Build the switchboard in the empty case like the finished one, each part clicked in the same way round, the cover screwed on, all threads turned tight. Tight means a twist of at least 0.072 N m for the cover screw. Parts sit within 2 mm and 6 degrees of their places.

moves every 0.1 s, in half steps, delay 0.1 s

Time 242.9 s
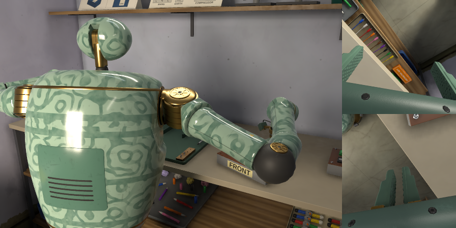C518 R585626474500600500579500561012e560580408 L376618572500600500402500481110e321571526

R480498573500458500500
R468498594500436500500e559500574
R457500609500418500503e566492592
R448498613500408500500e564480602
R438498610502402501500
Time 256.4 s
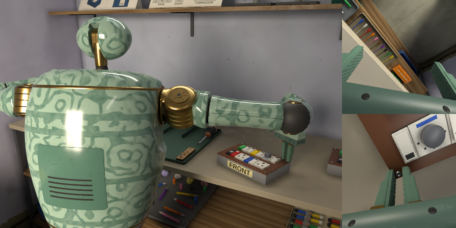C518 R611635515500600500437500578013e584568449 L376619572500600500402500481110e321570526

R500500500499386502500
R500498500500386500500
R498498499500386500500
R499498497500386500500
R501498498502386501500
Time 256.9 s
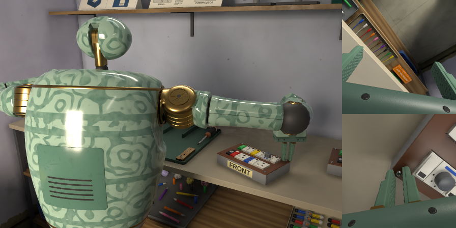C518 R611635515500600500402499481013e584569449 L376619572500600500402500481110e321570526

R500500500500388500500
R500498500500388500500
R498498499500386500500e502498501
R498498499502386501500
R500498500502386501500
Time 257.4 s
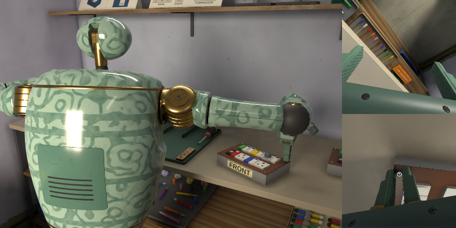C518 R611635515499600500470499405013e584569449 L376619572500600500402500481110e321570526

R500498500500388500500
R501500498500386500500
R501500498500388500500
R500498500500404500500
R500498500502428501487e501496498
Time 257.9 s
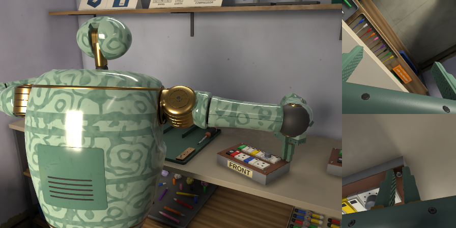C518 R611635515499600499566500425013e584570449 L376619572500600500402500481110e321570526

R498500499500488500500
R499500497500550500500
R498500499500592500500
R498500499500612500500
R498500499500618500500
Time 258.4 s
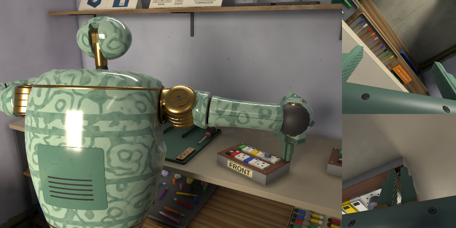C518 R611635515499600500525500403007e584569449 L376619572500600500402500481110e322570526

R498500499500620500500
R498500499500618500500
R499500502500618500500
R499500502500620500500
R499500502500618500500
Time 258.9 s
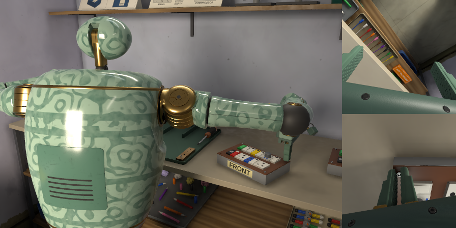C518 R611635515500600500424499436007e584569449 L376618572500600500402500481110e322570526

R499500502500618500500
R499500502500620500500
R499500502501620498500
R501500503501618498500e503492499
R501500503500620500500
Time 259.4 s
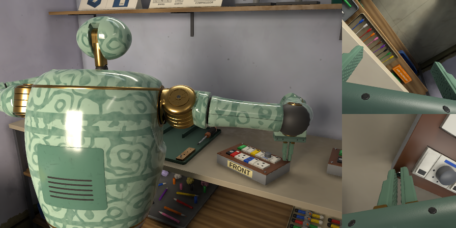C518 R611635515500600499409500541007e584569449 L376618572500600500402500481110e321570526

R501500503500620500500
R501500503501618498500
R502500501501618498500
R502500501501618498500
R502500501501616498500
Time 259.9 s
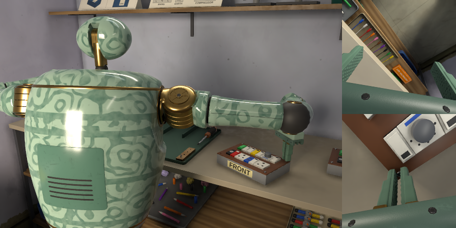C518 R610635515499600499497501600007e584568449 L376619572500600500402500481110e321570526

R502500501501602498500
R502500501501580498500
R502500501500548500500
hold
hold
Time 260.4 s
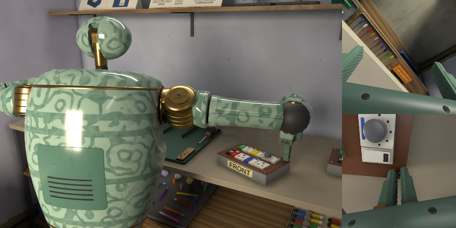C518 R610635515499600500555501584007e584568449 L376619572500600500402500481110e321570526

hold
R503500499501468498510
R503500499501434498505
R500500500500410500500
R498500499500394500500
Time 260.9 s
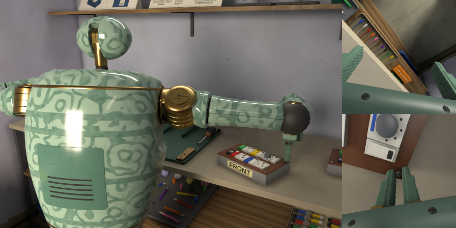C518 R611635515500600500515500599012e584568449 L376619572500600500402500481110e321570526

R499500497500388500500e503496499
R501500498502384501500
R500500500500386500500
R500498500500386500500
R500498500500386500500
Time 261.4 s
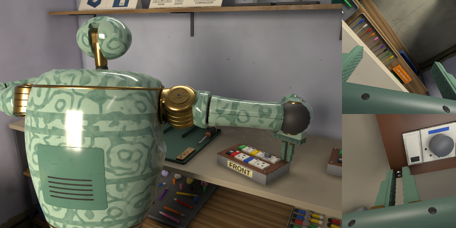C518 R611635515500600500421500561012e584568449 L376619572500600500402500481110e322570526

R500500500500386500500
R499500497500384500500
R500498500500386500500
R500500500500386500500
R500500500500386500500
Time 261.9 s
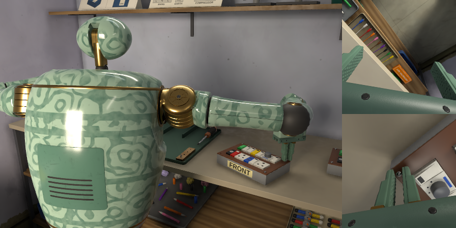C518 R611635515500600500409500459012e584569449 L376619572500600500402500481110e322570526

R499500497500386500500e503496499
R501498498500386500500
R500498500500388500500
R500498500500388500500
R498500499500386500500
